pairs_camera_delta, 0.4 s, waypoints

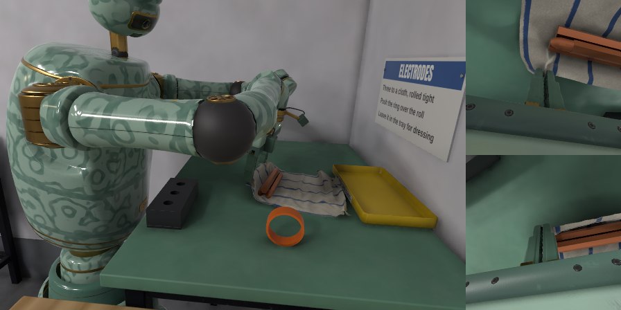R 38 51 750, -18 92 35, 33 -28 90, 2. L 88 9 892, -17 92 35, -33 28 -90, 4. Base. Camera 1184, 3 -95 -30

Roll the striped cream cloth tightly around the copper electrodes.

R: position x=+24 y=-1 z=-9 rotation rx=+2.3 ry=-1.6 rz=+5.8 grip=-1 | L: position x=+23 y=-1 z=-8 rotation rx=+2.3 ry=-1.9 rz=+6.1 grip=-1 | base forward=+0 left=+0 turn_left=+0.0
